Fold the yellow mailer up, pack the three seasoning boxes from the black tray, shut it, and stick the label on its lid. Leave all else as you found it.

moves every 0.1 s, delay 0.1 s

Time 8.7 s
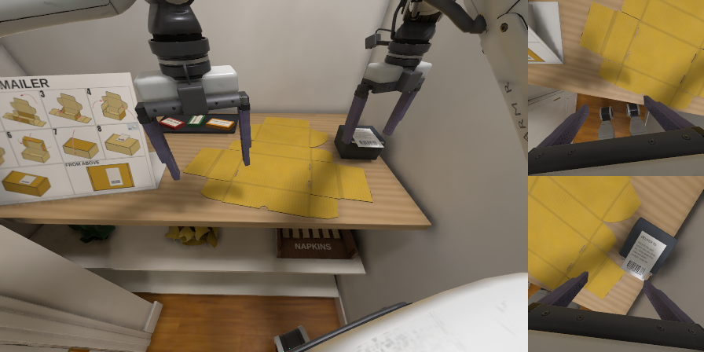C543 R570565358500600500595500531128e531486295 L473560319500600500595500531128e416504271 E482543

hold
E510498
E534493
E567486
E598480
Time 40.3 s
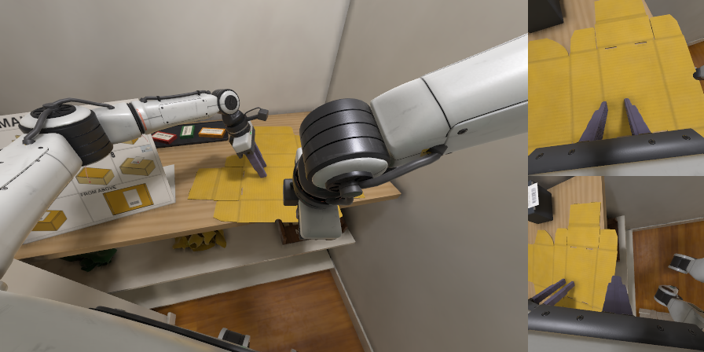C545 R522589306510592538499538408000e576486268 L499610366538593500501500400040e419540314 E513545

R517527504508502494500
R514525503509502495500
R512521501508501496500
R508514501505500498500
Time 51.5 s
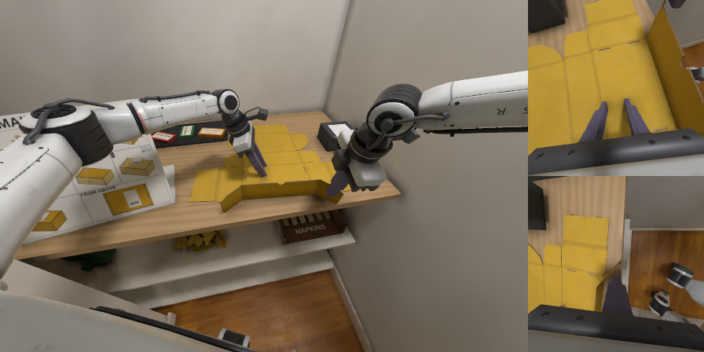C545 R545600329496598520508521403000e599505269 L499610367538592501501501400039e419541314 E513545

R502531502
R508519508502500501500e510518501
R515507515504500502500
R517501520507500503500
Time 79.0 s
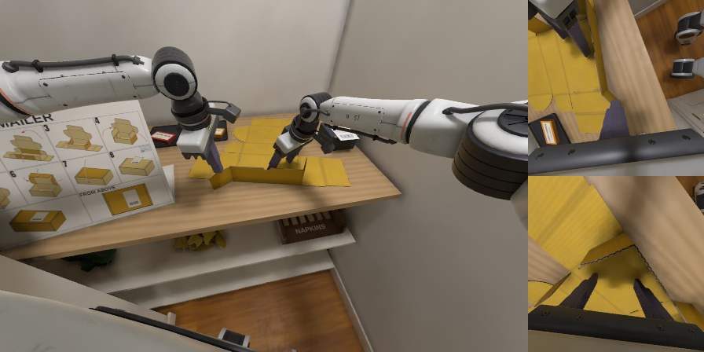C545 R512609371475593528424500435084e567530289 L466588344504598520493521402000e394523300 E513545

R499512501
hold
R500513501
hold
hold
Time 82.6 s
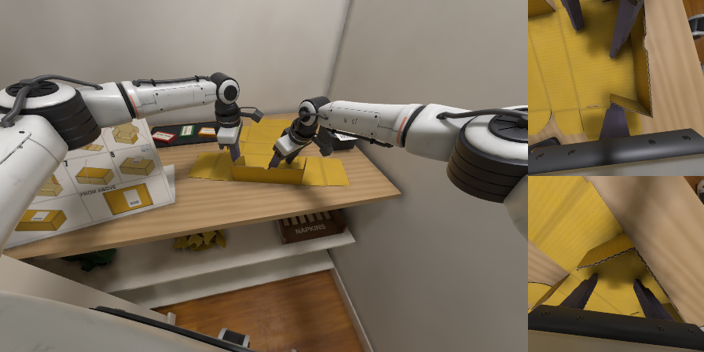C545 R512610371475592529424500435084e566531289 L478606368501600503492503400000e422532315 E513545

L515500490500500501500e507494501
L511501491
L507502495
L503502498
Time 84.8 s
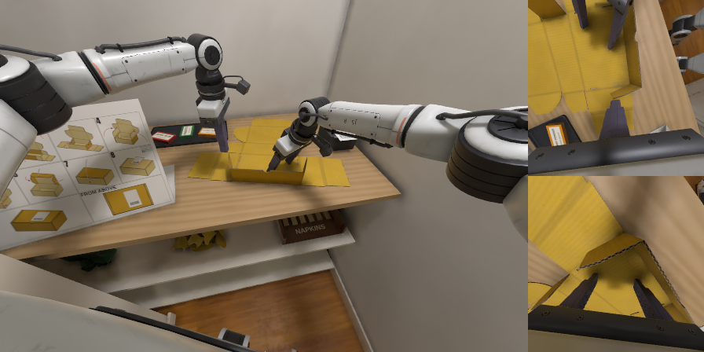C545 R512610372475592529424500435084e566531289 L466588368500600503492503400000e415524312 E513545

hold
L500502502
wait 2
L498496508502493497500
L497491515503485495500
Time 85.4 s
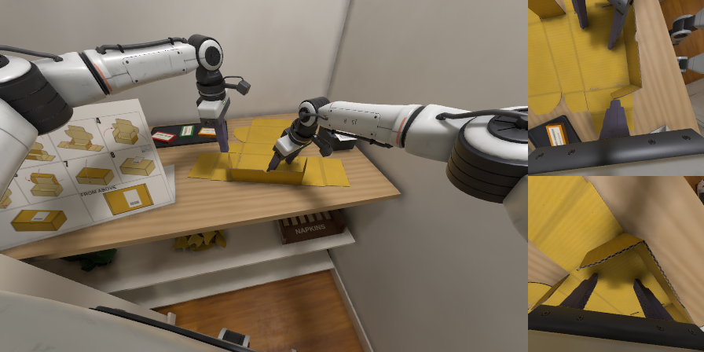C545 R512610372475592529424500435084e566531289 L467588368501600504493504400000e414524312 E513545

L496491517504483495500
L496493516504484495500
L495495516504484495500
L495497517504484495500
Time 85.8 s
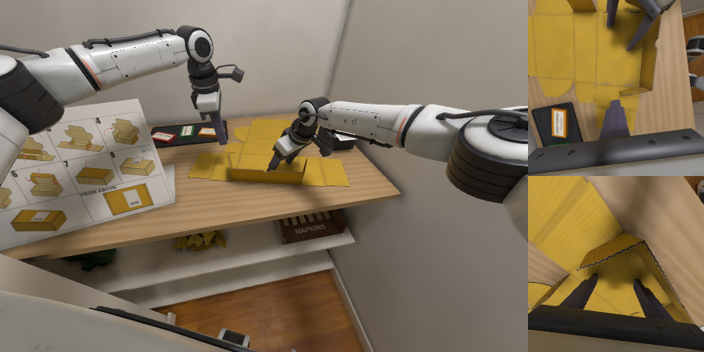C545 R512610372475592529424500435084e566531289 L465583375507599511519510402000e411523311 E513545

L496499517504484494500
L495500516503484494500e494498497
L495501517504484495500
L496502517504484495500
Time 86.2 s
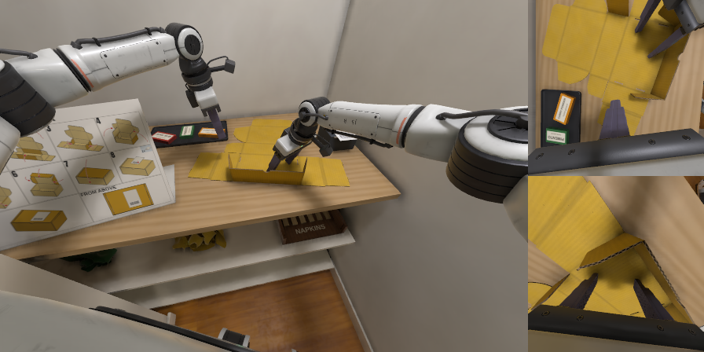C545 R512610372475592529424500435084e566531289 L462582382511597519543513411000e409523310 E513545

L496504516504484494500
L495504517504484495500
L495506517504484495500
L495507517504483495500
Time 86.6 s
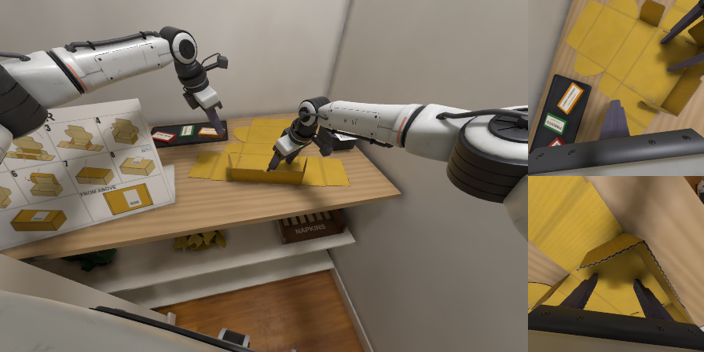C545 R512610372475592529424500435084e566531289 L461583388513595529565514425000e407525309 E513545

L494508517504484494500
L494509517504484494500
L494510516504484495500
L495512516504484495500
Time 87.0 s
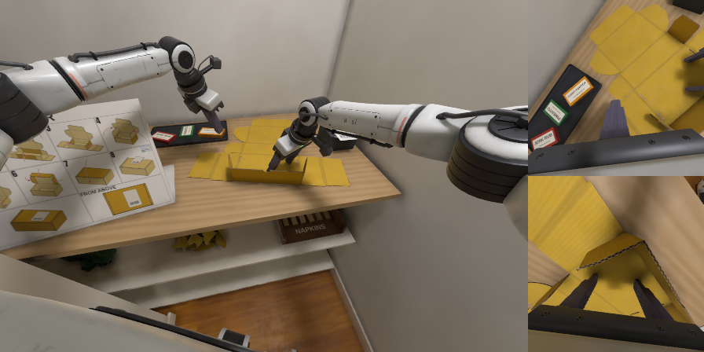C545 R512610372475592529424500435084e566531289 L458586395513592538583511445000e406527309 E513545

L495513516504484495500e501502501
L494515517503484495500
L494516517504484494500
L494518516504484495500
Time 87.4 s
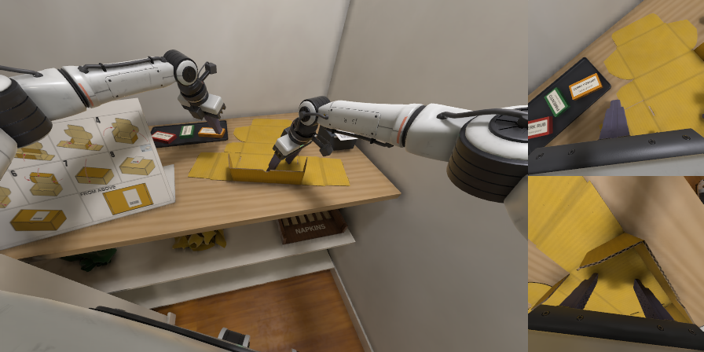C545 R512609372475592529424500435084e566531289 L455591402509588546595506468000e406529309 E513545

L494519515504485495500
L495518514503487496500
L496513509502491497500
L498507505
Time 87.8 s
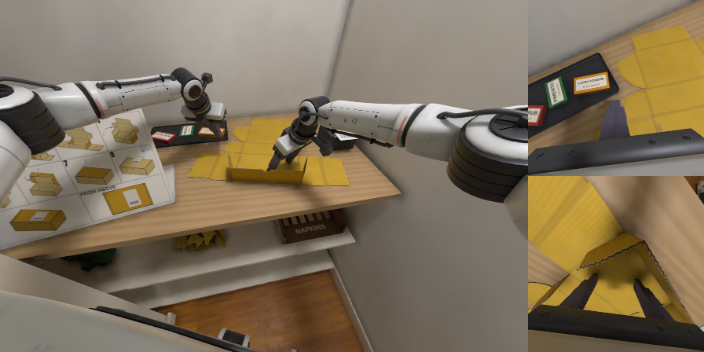C545 R512609372475592529424500435084e566531289 L453598407505585552599501489000e408533310 E513545

L499504503500499500500
hold
L501502501500500500500
hold
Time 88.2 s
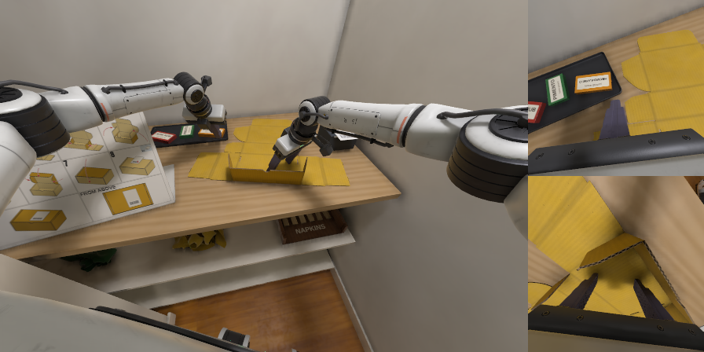C545 R512609372475592529424500435084e566531289 L453599408504585553600500492000e408533311 E513545

hold
L501513502
L502524502
L503528501
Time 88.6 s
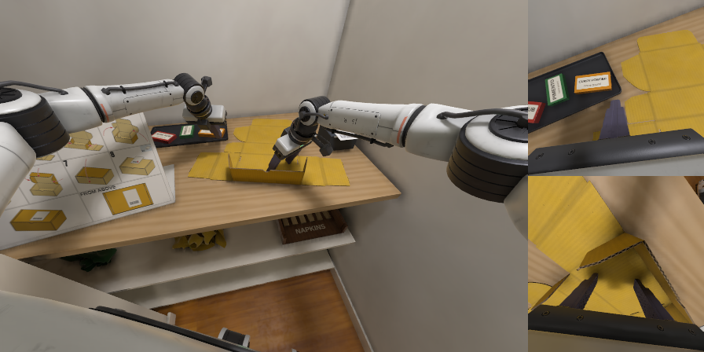C545 R512609372475592529424500435084e566531289 L453602408505585553600500492000e409535311 E513545

L504525501e504507502
L505517501
L505506501
L505503501
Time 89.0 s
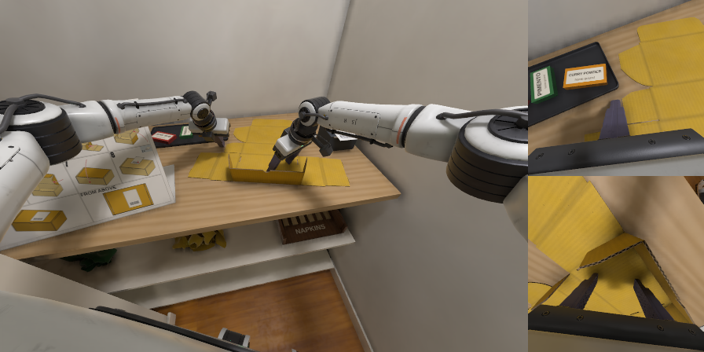C545 R512610372475592529424500435084e566531289 L455610407505585553600500491000e410538312 E513545

L506501501
L504496501
L505490501
L508483501
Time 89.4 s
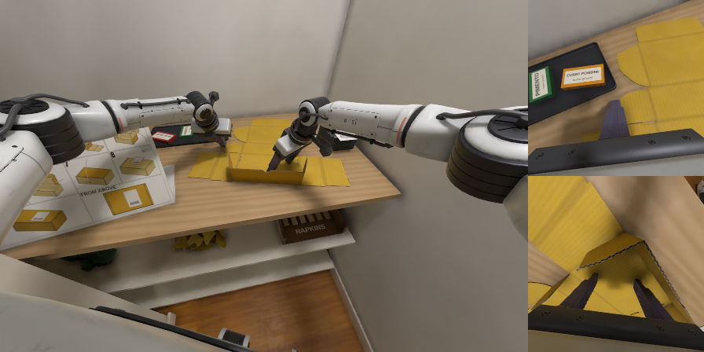C545 R512610372475593529424500435084e566531289 L456608407504585553600501492000e411537312 E513545

L512478501
L519476500
L525478499
L527489499
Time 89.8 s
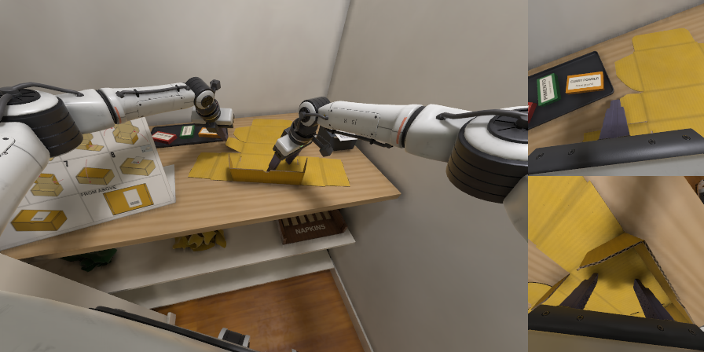C545 R513610372475592529424500436084e566531290 L461598407504585553600501492000e414532313 E513545

L526499499e516495505
L525504499
L522503500
L519505500
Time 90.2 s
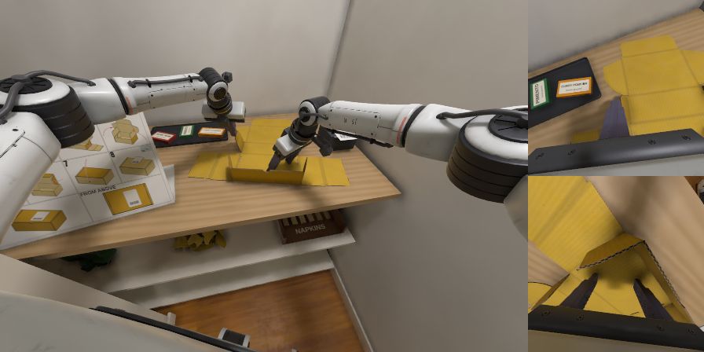C545 R512610372475592529424500435084e566531289 L471596406504585553600500492000e420531315 E513545

L518507500
L517508500
L517509500
L519516500
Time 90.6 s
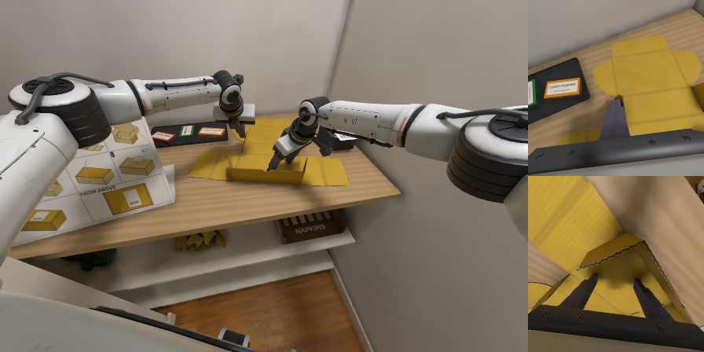C545 R512610372475592529424500436084e566531289 L479598405504585553600500492000e426532316 E513545

L521523500
L516526501
L509524501
L503516501
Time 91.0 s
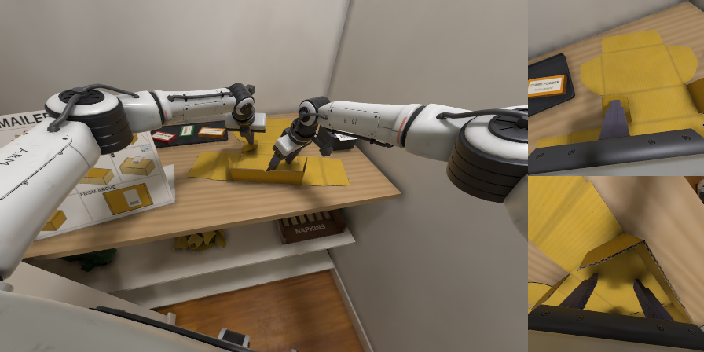C545 R512610372475592529424500436084e566531289 L487606405504585553600500492000e432537317 E513545

L501508502e503500501
L500509502
L499507502
L495493502
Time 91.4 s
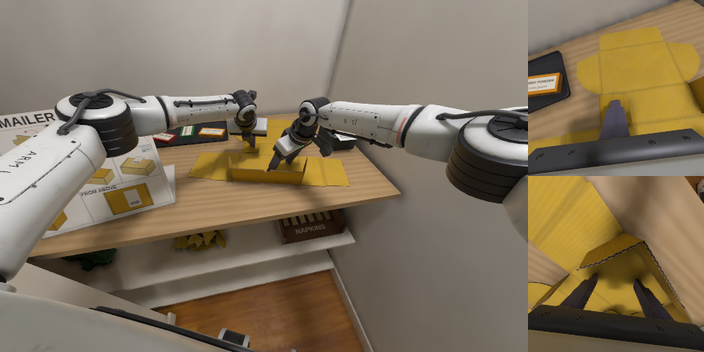C545 R512610372475592529424500436084e566531290 L487608405505584554600500492000e432537317 E513545

L489478502
L479470503
L472474504
L466476505e474487494
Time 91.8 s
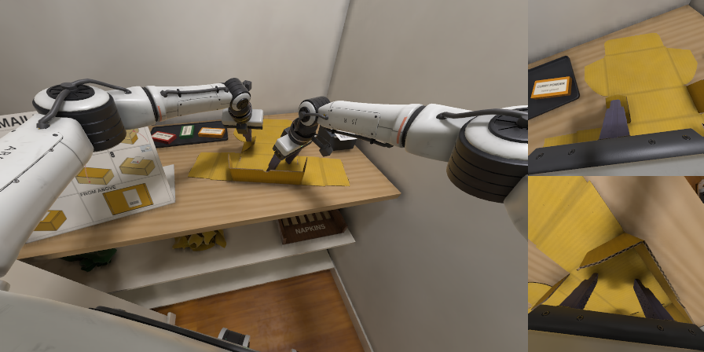C545 R512610372475592529424500436084e566531289 L480598405505584553600500492000e424532316 E513545

L465477505e475487493
L477486504e485491495
hold
hold
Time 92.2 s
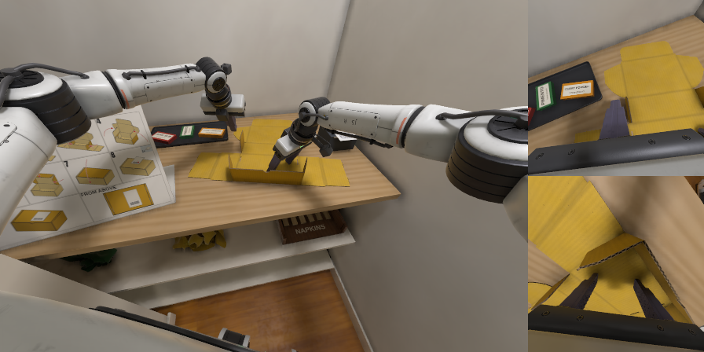C545 R512610372475592529424500436084e566531290 L469590406505585553600500491000e418528314 E513545

hold
hold
hold
L511496508495500501540
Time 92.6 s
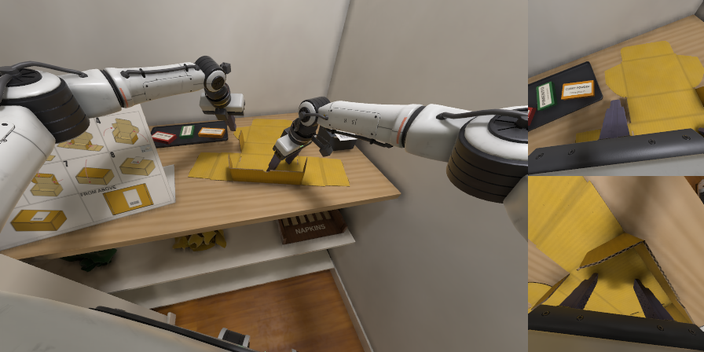C545 R512610372475592529424500436084e566531289 L469590406505585553600500491000e418528314 E513545

L521492514491500501540
L519505509493500500540
L508522503497500500540
L501530502500500500527
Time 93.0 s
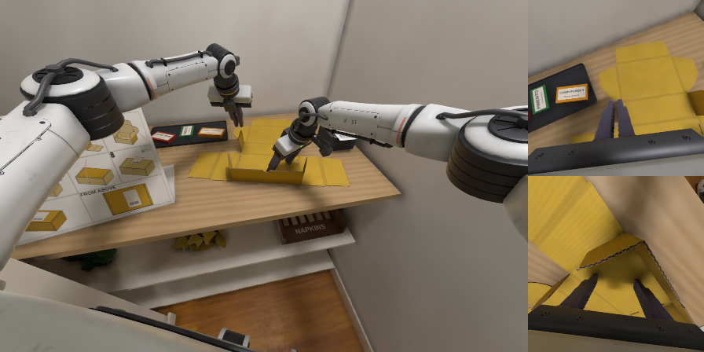C545 R512610372475592529424500435084e566531289 L475590409504589545600500492030e432530316 E513545

L502529502
L501519502
L501508502
hold
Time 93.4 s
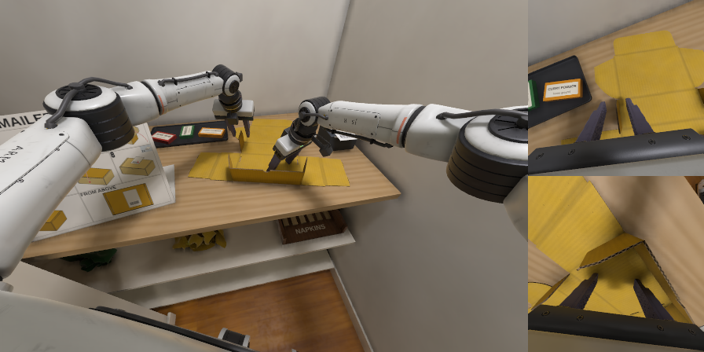C545 R512610372475592529424500436084e566531289 L476599409504589545600500491046e432534317 E513545

L500502502500500500496
hold
hold
hold
L500502501499500500496
